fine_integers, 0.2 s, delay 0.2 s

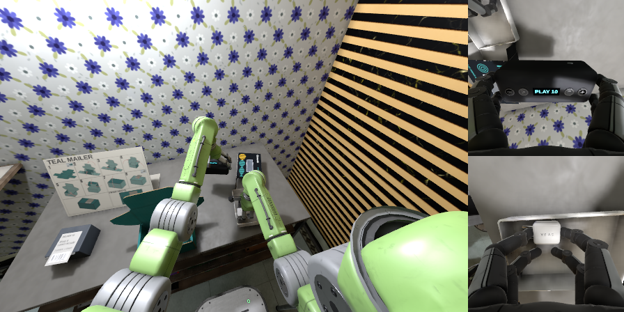R 446 -173 826, 1 11 -99, 99 -16 0, 38, tips 19 -25 147, 18 29 147, -18 16 145, -18 -16 145. L 641 -72 1005, 19 -7 -98, 34 94 0, 126, tips 18 81 142, 18 -82 141, -18 -81 142, -18 82 141. Base. Camera 113 -24 1573, 69 -20 -70, -28 -96 0
44558,-17347,82635,-23395,-19817,-1232,3795,1860,-2544,14664,1842,2851,14676,-1842,1582,14450,-1842,-1566,14464,64082,-7181,100522,5079,28912,-569,12610,1829,8142,14154,1842,-8206,14134,-1842,-8090,14192,-1842,8227,14136,0,0,0

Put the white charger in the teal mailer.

44949,-17812,83168,-23398,-19820,-1236,2227,1860,-478,13965,1842,-56,13668,-1842,7,13815,-1842,89,13756,64035,-7171,100665,5078,28907,-569,12610,1829,6259,14817,1842,-5544,15049,-1842,-5549,15009,-1842,5058,15113,18,-8,0
